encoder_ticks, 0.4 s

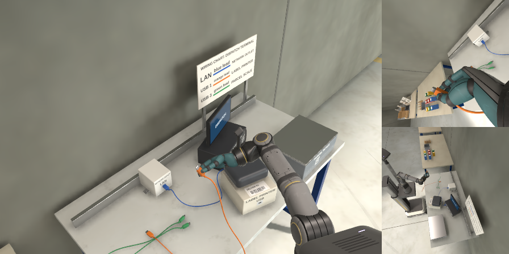R joints 52 2 20 92 71 91 35, 452 0 445, 3 99 12, 74 6 -67, 6, tips 13 29 104, 17 46 105, 3 48 105. Torso joints 553. Base. Camera -54 500 1219, 57 -52 -64, -70 -71 -4
2639,2073,2275,3098,2857,3081,2448,6,13,29,104,17,46,105,3,48,105,553,0,0,2048

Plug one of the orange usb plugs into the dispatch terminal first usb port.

2639,2073,2274,3099,2857,3082,2447,0,15,42,100,17,37,102,3,44,103,554,6,-18,2048
